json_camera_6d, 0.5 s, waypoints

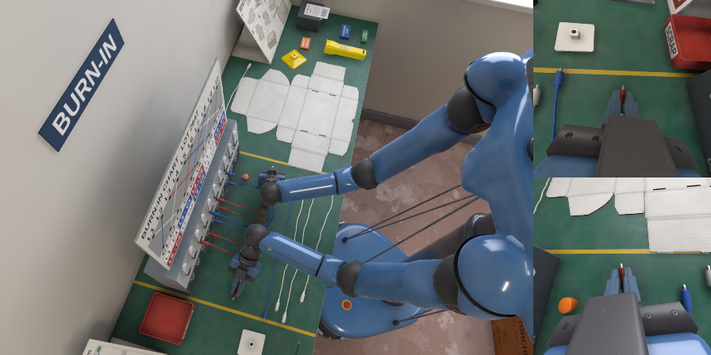R 22 -22 1406, 4 -34 94, 100 8 -1, 11. L -101 381 1213, -31 88 36, -91 -39 16, 10. Base. Camera 2066, 2 -43 -90
{"right": {"position": [0.022, -0.022, 1.406], "rotation": [0.069, -0.938, -0.339, 0.997, 0.078, -0.013], "gripper": 0.011}, "left": {"position": [-0.101, 0.381, 1.213], "rotation": [-0.282, 0.276, -0.919, -0.908, -0.386, 0.162], "gripper": 0.010}, "base": [0.000, 0.000, 0.000]}

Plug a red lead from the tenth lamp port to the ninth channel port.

{"right": {"position": [0.016, -0.089, 1.336], "rotation": [-0.179, -0.922, -0.342, 0.897, -0.296, 0.328], "gripper": 0.000}, "left": {"position": [-0.075, 0.248, 1.199], "rotation": [-0.494, 0.161, -0.855, -0.574, -0.799, 0.181], "gripper": 0.000}, "base": [0.000, 0.000, 0.000]}
